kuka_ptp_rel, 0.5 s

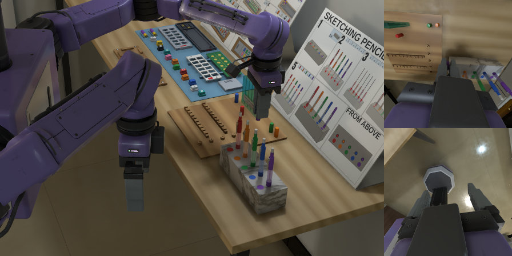R joints 155 59 55 130 -16 -110 96, 341 -202 246, 0 0 -100, 0 -100 0, 94. L joints 103 40 79 78 -45 -109 88, 592 238 125, 0 0 -100, 29 -96 0, 10. Torso joints 650. Base. Camera 442 -1065 953, -1 83 -56, 100 2 2

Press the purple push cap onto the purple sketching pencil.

R: PTP_REL {A1 -0.03, A2 0.00, A3 0.00, A4 0.04, A5 -0.07, A6 0.06, A7 0.00}
L: PTP_REL {A1 3.22, A2 -17.47, A3 0.68, A4 -11.53, A5 7.12, A6 -3.97, A7 7.96}
L: GRIP(0.0)
